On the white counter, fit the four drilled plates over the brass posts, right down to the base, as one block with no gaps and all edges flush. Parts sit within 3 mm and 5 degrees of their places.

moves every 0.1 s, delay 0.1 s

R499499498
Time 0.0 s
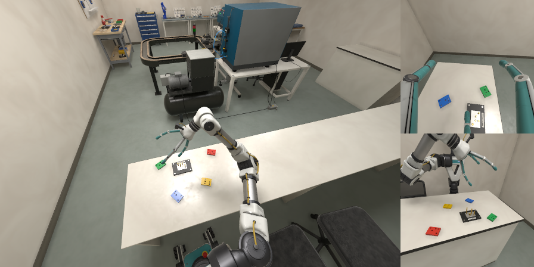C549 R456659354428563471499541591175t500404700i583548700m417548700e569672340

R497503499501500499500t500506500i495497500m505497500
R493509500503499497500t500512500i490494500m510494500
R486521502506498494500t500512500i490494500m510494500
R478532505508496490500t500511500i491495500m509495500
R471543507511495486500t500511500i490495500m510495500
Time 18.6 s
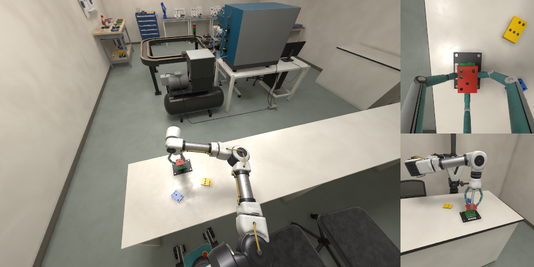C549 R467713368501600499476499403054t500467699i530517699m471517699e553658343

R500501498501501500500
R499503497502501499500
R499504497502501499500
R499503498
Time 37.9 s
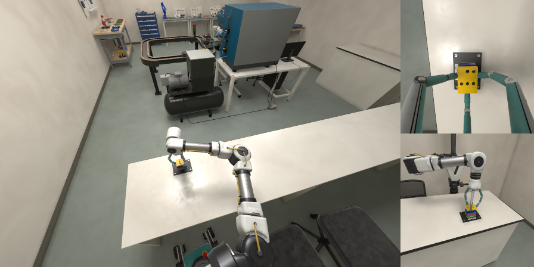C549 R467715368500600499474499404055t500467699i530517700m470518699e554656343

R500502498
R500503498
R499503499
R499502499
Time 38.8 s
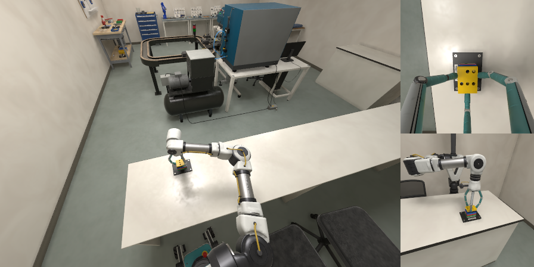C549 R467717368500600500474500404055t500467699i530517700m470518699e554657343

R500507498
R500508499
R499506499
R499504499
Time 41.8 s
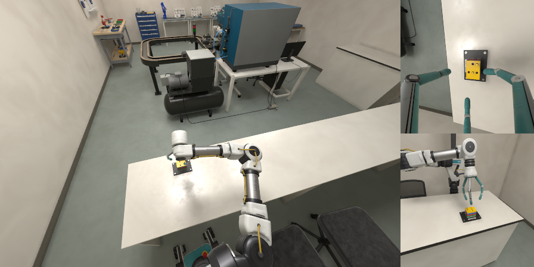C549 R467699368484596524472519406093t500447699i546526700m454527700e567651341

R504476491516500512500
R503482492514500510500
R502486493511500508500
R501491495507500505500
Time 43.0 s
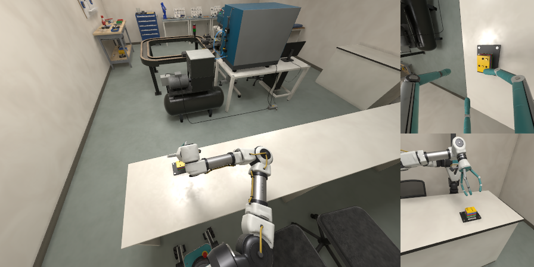C549 R468688366468582547467537413093t500447699i546526700m454527700e578652338

hold
hold
hold
hold
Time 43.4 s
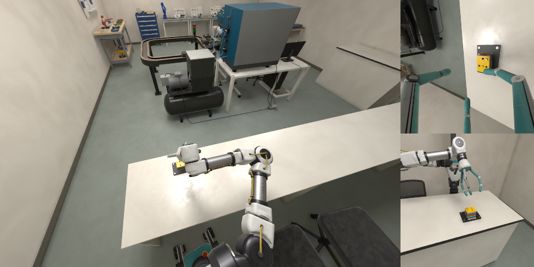C549 R468688366468582547467537413093t500447699i546526700m454527700e578652338

done
